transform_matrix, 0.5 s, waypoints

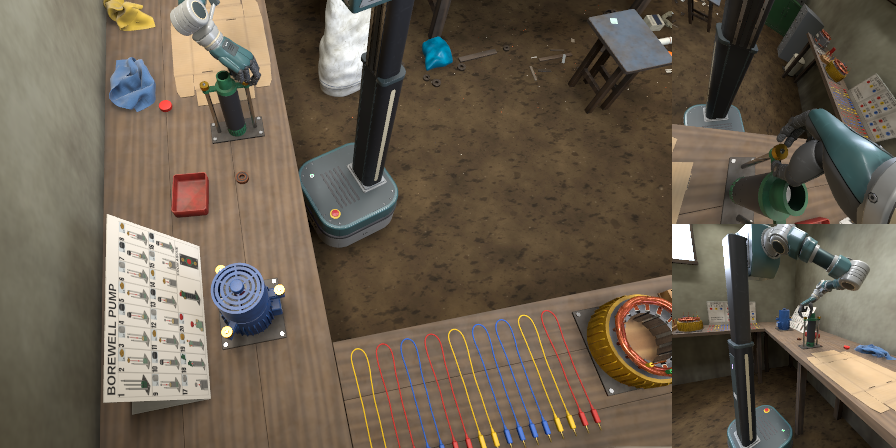R 355 -54 1029, -1 0 -100, -72 70 1, 29, tips 15 24 124, 24 69 125, 6 69 125, -10 40 66, -21 39 59. Base. Camera 603 885 2036, -23 -37 -90, -88 48 3
matrix: -0.697 -0.717 -0.011 0.355 -0.717 0.697 0.002 -0.054 0.006 0.009 -1.000 1.029; gripper: 0.029; thumb: 0.015 0.024 0.124; index: 0.024 0.069 0.125; middle: 0.006 0.069 0.125; ring: -0.010 0.040 0.066; little: -0.021 0.039 0.059
base: 0.000 0.000 0.000

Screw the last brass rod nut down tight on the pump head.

matrix: -0.698 -0.716 -0.011 0.355 -0.716 0.698 0.001 -0.054 0.007 0.008 -1.000 1.029; gripper: 0.017; thumb: 0.015 0.030 0.124; index: 0.024 0.061 0.125; middle: 0.007 0.065 0.125
